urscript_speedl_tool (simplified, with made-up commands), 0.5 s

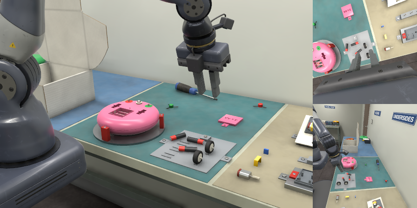R 112 277 789, 18 95 24, 80 1 -60, 28. Base. Camera 464, -2 36 93, 100 5 0

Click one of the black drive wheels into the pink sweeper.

speedl(in_tool([-0.024, 0.001, 0.075, 0.00, 0.00, 0.00]), a=5)
rq_move(191)
set_base([0.000, 0.000, 0.000])
